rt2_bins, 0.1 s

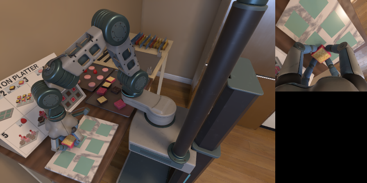R 380 281 70, -1 0 -100, -7 100 0, 43, tips 0 -31 157, 32 0 157, 0 31 157, -31 0 157. Base. Camera 19 500 645, 24 -72 -66, -93 -36 5

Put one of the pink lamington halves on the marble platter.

0 128 139 127 128 128 130 210 128 128 128 128 128 128 128 128 128 128 128 128 128 128 128
